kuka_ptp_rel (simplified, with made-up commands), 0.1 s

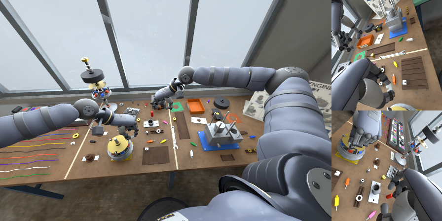R joints 101 59 -104 108 100 -47 -11, 520 -189 972, 0 0 -100, 56 83 0, 20, tips 17 22 106, 17 72 108, 6 43 74, -10 40 66, -21 39 60. L joints 94 32 -104 102 113 -44 -23, 450 -5 930, -14 -2 -99, -9 100 -1, 5, tips 15 -32 124, 16 -59 126, 6 -44 63, -10 -42 56, -22 -42 51. Torso joints 670. Base. Head -24 45. Camera 124 -33 1384, 65 -29 -71, -41 -91 0

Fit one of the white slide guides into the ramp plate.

R: PTP_REL {A1 0.38, A2 -0.01, A3 0.26, A4 -0.18, A5 0.54, A6 -0.54, A7 -0.18}
R: GRIP(20.6)
L: PTP_REL {A1 1.37, A2 2.55, A3 0.13, A4 -0.95, A5 2.68, A6 -1.29, A7 0.86}
L: GRIP(0.0)
SET_torso({t1 -4.7})
